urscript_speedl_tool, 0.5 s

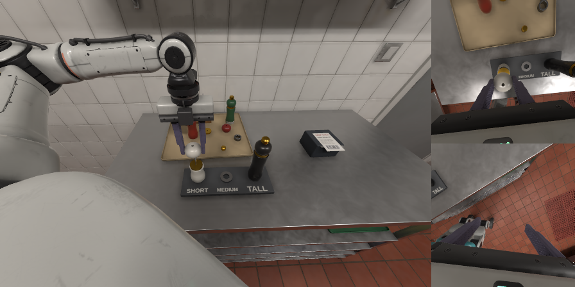R 475 179 -24, 0 100 0, 81 0 -59, 128. L -70 322 319, 0 100 0, 100 0 6, 51. Base. Head 36 43. Camera 504, 0 68 73, 100 0 0

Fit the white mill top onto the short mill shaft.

speedl(in_tool([0.000, 0.000, 0.000, 0.00, 0.00, 0.00]), a=5) # right
rq_move(0) # right
speedl(in_tool([0.003, 0.004, 0.025, 0.00, 0.00, 0.00]), a=5) # left
rq_move(173) # left
set_base([0.000, 0.000, 0.000])
set_head([0.00, 0.00])
